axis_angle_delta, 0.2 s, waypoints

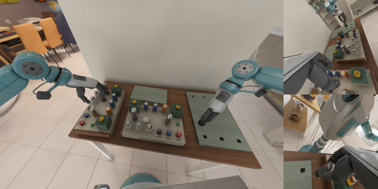R 342 -340 157, -1 0 -100, -53 85 0, 23, tips 15 26 124, 22 64 125, 4 64 125. L 460 175 215, 1 1 -100, -43 90 0, 45, tips 15 -17 124, 21 -77 125, 4 -77 125. Base. Head -6 47. Camera 145 -9 552, 68 -7 -73, -11 -99 0

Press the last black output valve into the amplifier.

right position: 1.6 1.7 1.8; rotation: 0.05 -0.01 -1.00 9.5; gripper: 0.8; thumb: 0.3 1.8 -0.5; index: -0.1 -1.2 -0.4; middle: 0.0 -0.4 -0.2
left position: 0.0 0.0 0.0; gripper: 4.5; thumb: 0.0 0.0 0.0
